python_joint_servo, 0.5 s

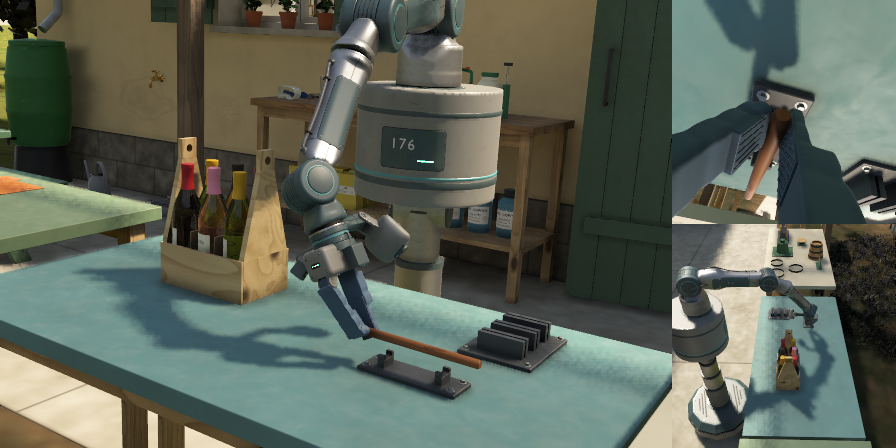R joints 4 90 50 46 42 -111, 748 70 53, 16 47 -87, -95 32 0, 12. Torso joints 383. Base. Camera 1917 372 514, -93 -29 -23, -30 95 4
arm.servo_j([0.070, 1.565, 0.879, 0.812, 0.730, -1.945])
arm.gripper.move(0.012)
torso.move(0.383)
base.move(0.000, 0.000, 0.000)

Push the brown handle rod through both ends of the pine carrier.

arm.servo_j([0.069, 1.496, 0.895, 0.819, 0.613, -1.646])
arm.gripper.move(0.000)
